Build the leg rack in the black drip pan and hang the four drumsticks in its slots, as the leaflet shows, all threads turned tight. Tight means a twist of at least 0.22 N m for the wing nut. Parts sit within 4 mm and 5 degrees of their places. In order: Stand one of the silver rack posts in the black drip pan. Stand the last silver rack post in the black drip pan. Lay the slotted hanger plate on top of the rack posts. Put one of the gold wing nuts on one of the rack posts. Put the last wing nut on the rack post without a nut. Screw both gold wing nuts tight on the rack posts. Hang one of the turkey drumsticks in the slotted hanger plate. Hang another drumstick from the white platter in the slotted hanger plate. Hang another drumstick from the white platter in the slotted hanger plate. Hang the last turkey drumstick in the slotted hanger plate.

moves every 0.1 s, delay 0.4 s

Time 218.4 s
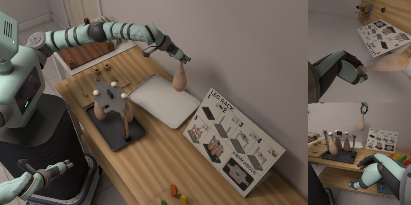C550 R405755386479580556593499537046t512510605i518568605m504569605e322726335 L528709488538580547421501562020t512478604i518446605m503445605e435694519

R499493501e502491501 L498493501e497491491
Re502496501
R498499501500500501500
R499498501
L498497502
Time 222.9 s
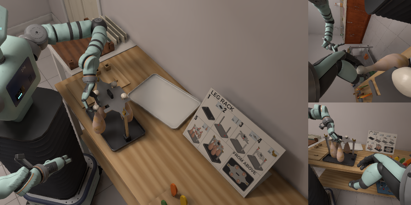C550 R406748386478580556593500537046t512510605i518568605m504569605e323720335 L433754456550580466556500583020t512478604i518446605m503445605e426721562

L502500502500501500500
L502500502
L501500501
L501500501
hold
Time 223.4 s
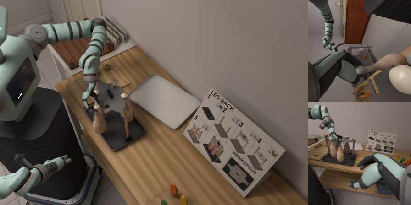C550 R406748386478580556593500537046t512510605i518568605m504569605e323720335 L433754456550580466556500583020t512478604i518446605m503445605e426721562

hold
hold
L500498503
L502499504
L505499506500499499500
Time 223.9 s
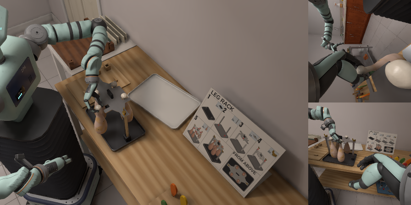C550 R406748386478580556593500537046t512510605i518568605m504569605e323720335 L434755456549580466557500582020t512478604i518446605m503445605e426722562

L507499508
L508499508
L509498508
L508498508
L507499507
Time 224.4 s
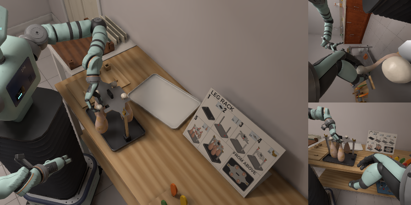C550 R406748386478580556593500537046t512510605i518568605m504569605e323720335 L436756458550580466556500583020t512478604i518446605m503445605e425722564

L505500505
L502500504
hold
hold
hold
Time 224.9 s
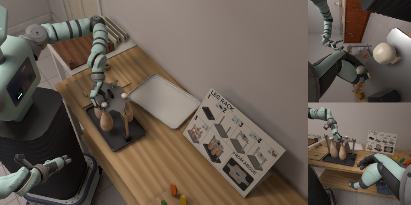C550 R406748386478580556593500537046t512510605i518568605m504569605e323720335 L442756461550580466556500583020t512478604i518446605m503445605e423721566

hold
L499499501t501484495i499511496m501505498
Lt500495499i500503499m500502500
Lt500501500i500499500m500499500
Lt500501500i500499500m500499500
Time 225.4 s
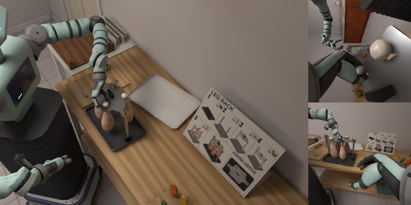C550 R406748386478580556593500537046t512510605i518568605m504569605e323720335 L442757462550580466556500583020t512478604i518446605m503445605e423721566

Lt500501500i500498500m500498500
Lt500502500i500498500m500498500
Lt500505500i500493500m500494500
Lt501511500i500487500m500489500
Lt501509500i500486499
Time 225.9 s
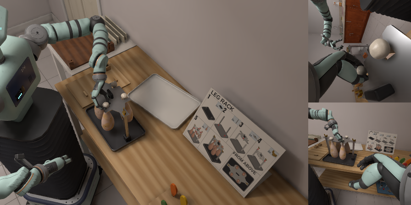C550 R406748386478580556593500537046t512510605i518568605m504569605e323720335 L442757462550580466556500583024t512480605i518444605m503443605e423721566

Lt501505500i500493500
Li500499500m501498500
hold
L499498501i500502500
L498495501
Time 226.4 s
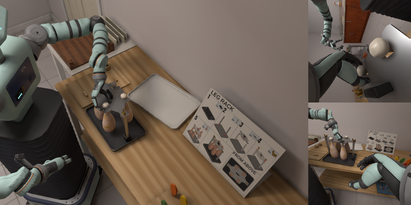C550 R406748386478580556593500537046t512510605i518568605m504569605e323720335 L442757462550580466556500583046t513490605i518430605m503432605e423721566

L497490502
L496484503
L494479504500501500500
L495473506
L497468507
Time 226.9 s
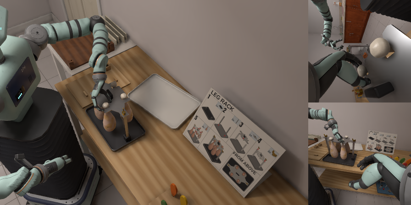C550 R406748386478580556593500537046t512510605i518568605m504569605e323720335 L442756462550580466556500583046t513490605i518431605m504431605e423720567

L501461508
L506454509
L509452509
L509455508
L506466506
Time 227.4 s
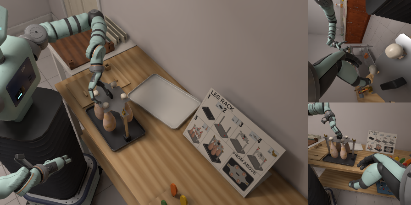C550 R406748386478580556593500537046t512510605i518568605m504569605e323720335 L440742464550580466557500582046t513490605i518431605m504431605e422710569

L503478504
L501489503
hold
hold
hold
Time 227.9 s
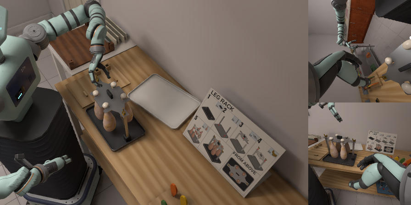C550 R406748386478580556593500537046t512510605i518568605m504569605e323720335 L444720468550580466557500582046t513490605i518431605m504431605e421700570

hold
hold
L500500500
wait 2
L498500501
L497505500
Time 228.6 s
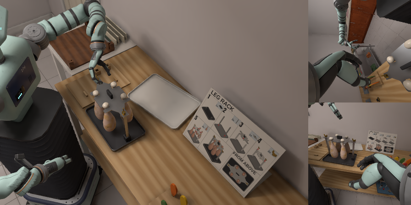C550 R406748386478580556593500537046t512510605i518568605m504569605e323720335 L445719468550580466557500582046t513490605i518431605m504431605e421700569

L496513498500499500500
L493527495
L489538493500499500500
L488542493500498500500
L489541493500498500500
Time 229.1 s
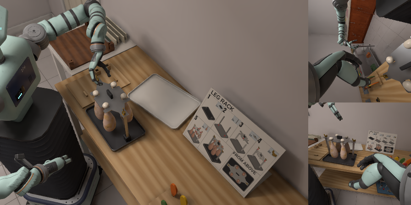C550 R406748386478580556593500537046t512510605i518568605m504569605e323720335 L444724467550580467556500583046t513490605i518431605m504431605e422701569

L491531495
L494519497500499500500
L496508499
hold
hold
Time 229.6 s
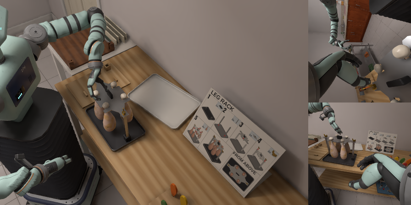C550 R406748386478580556593500537046t512510605i518568605m504569605e323720335 L439743464551580468554500584046t513490605i518431605m504431605e423712568

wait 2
L501503501
L502507500
L503511500
L503514500499501500500
L503514500
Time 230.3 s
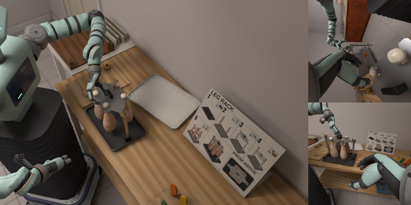C550 R406748386478580556593500537046t512510605i518568605m504569605e323720335 L439746463551580468553500585046t513490605i518431605m504431605e423714568

L502513500500500500500
L501509500
L500505501
L499502501
hold
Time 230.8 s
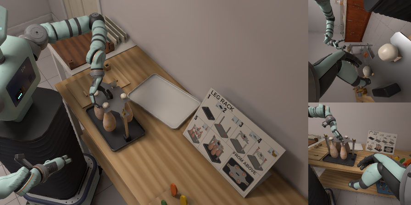C550 R406748386478580556593500537046t512510605i518568605m504569605e323720335 L441753462550580467554500584046t513490605i518431605m504431605e423719567

hold
Lt500497500i500503500m500503500
Lt500495500i500505500m500505500
Li500505500m500505500
Lt500495500i500505500m500505500
Lt500496500i500505500m500505500
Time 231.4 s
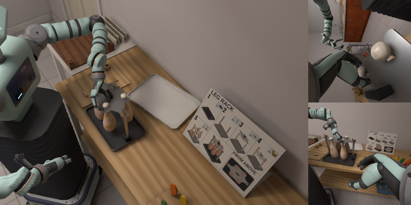C550 R406748386478580556593500537046t512510605i518568605m504569605e323720335 L441756462551580468554500584045t513490605i518432605m504432605e423721567

Lt500496500i500505500m500505500
Lt500496500i500505500m500505500
Lt500496500i500505500m500505500
Lt500495500i500505500m500500499
Lt500498500i500501500m500501500
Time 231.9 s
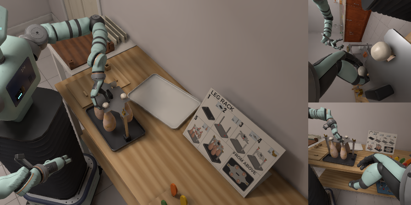C550 R406748386478580556593500537046t512510605i518568605m504569605e323720335 L441756462551580467554500584031t513483605i518440605m504439605e423720567

Lt500489497i500505498m500504498
Lt501481494i500511496m500508498
Lt502476492i499516495m500510497
Lt501480494i499513496m500508497
Lt500484496i499511497m500507498
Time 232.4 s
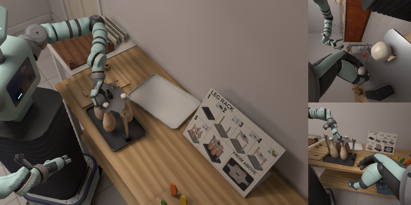C550 R406748386478580556593500537046t512510605i518568605m504569605e323720335 L441756462551580468554500584026t513481605i518443605m504441606e423720567

hold
Li500510497
hold
hold
L499497501500498500500
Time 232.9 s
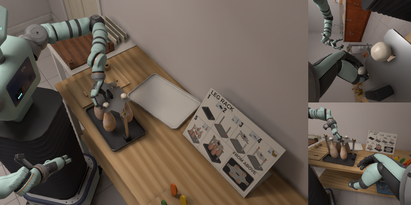C550 R406748386478580556593500537046t512510605i518568605m504569605e323720335 L441756462551580468554500584023t513479604i517445605m503443605e423721567

L499496500500496500500
L498496500500490499500
L497497499500484499500
L497497498500481500500t501481494i499512496m501506498
L497496499500480500500t501479493i499513496m501507498
L497496499500480500500t502477492i499515495m501508497
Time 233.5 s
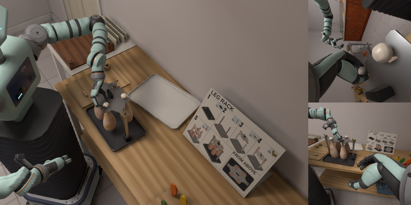C550 R406748386478580556593500537046t512510605i518568605m504569605e323720335 L441756462552580470549500587023t513479604i518445605m503443605e423720567

L498497498500480500500
L498498498499479500500
L498497498499479500500
L499497499500480500500
L498498499500480500500
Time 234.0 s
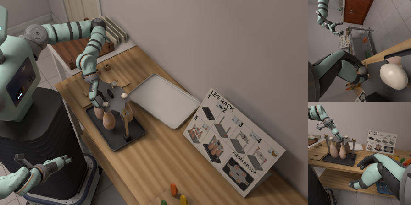C550 R406748386478580556593500537046t512510605i518568605m504569605e323719335 L441755462559580491515499599022t513478604i519445605m504443605e426724560

L498498499500479500500
L499498499500479500500
L499497498500480499500
L499497499500481499500
L499497500500484500500
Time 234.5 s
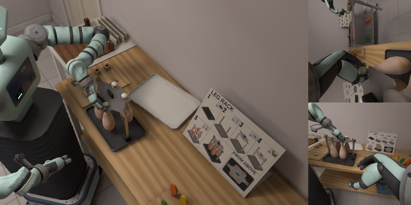C550 R406748386478580556593500537046t512510605i518568605m504569605e323719335 L440755461557580516472500596022t513478604i519445605m504444605e431726547

L499498500500488500500
hold
L499497501500498500500
hold
hold
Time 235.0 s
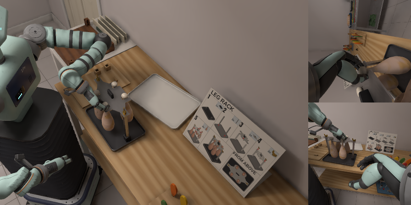C550 R406748386478580556593500537046t512510605i518568605m504569605e323719335 L440755461550580533445500583021t513478604i519445605m504444605e434724534

hold
L500498502
hold
L500498502
hold
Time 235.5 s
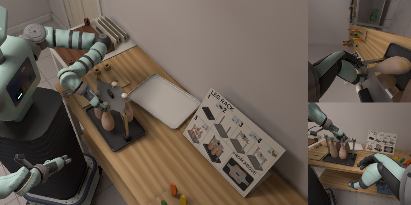C550 R406748386478580556593500537046t512510605i518568605m504569605e323719335 L441755461549580535442500581021t513478604i519445605m504444605e434724533

hold
hold
L499499501t501488497i499508498m500504499
Lt500501500i500501500m500501500
Li500499500m500499500
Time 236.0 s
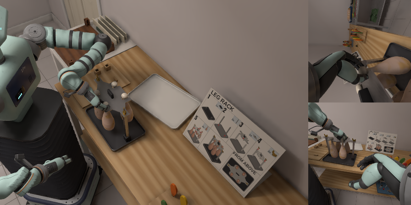C550 R406748386478580556593500537046t512510605i518568605m504569605e323719335 L441755461549580535442500581021t513478604i519445605m504444605e434724534

Lt500501500i500499500m500498500
Lt500501500i500498500m500498500
L499498502t500502500i500498500m500497500
Lt499509500i500491500m500492500
Lt499510500i499487499m500491500
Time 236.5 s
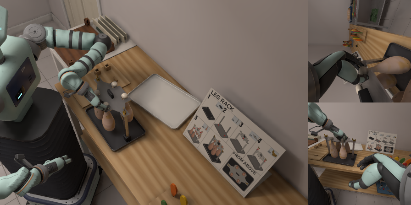C550 R406748386478580556593500537046t512510605i518568605m504569605e323719335 L441755461549580535442500581025t514480604i519443605m503442605e434724534

Lt499508500i499491500
Lt500503500i499497500
Lt500501500
hold
L499496501
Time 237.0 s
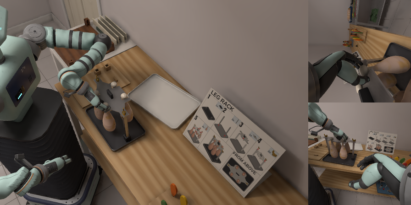C550 R406748386478580556593500537046t512510605i518568605m504569605e323719335 L441755461549580535442500581045t513489605i518431605m503433605e434724534

L498493501
L497488500
L495482498
L494476498
L495471499
L500465502
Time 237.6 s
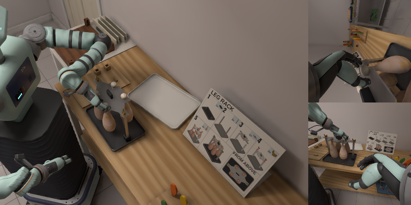C550 R406748386478580556593500537046t512510605i518568605m504569605e323719335 L441753461549580535442500581046t513490605i518431605m503432605e434722533

L507457507e500473506
L511453510e499475511
L512452512e497473511
L510459510e497478509
L507471507
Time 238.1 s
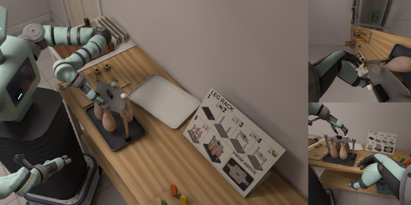C550 R406748386478580556593500537046t512510605i518568605m504569605e323719335 L440738460549580535442500581046t513490605i518431605m503432605e436708532

L504483504
hold
hold
L499499502
hold
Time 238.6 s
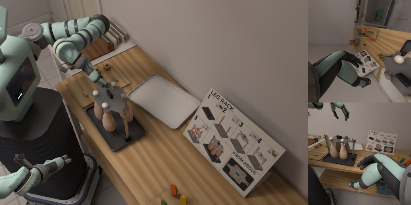C550 R406748386478580556593500537046t512510605i518568605m504569605e323719335 L446718464549580535442500581046t513490605i518431605m503432605e434698537

hold
hold
hold
hold
hold
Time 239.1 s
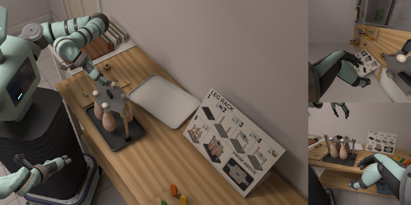C550 R406748386478580556593500537046t512510605i518568605m504569605e323719335 L446717465549580535442500581046t513490605i518431605m503432605e434698537

hold
hold
hold
hold
hold
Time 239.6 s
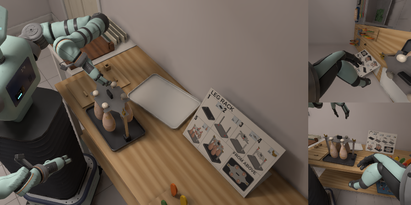C550 R406748386478580556593500537046t512510605i518568605m504569605e323719335 L446717465549580535442500581046t513490605i518431605m503432605e434698537

done
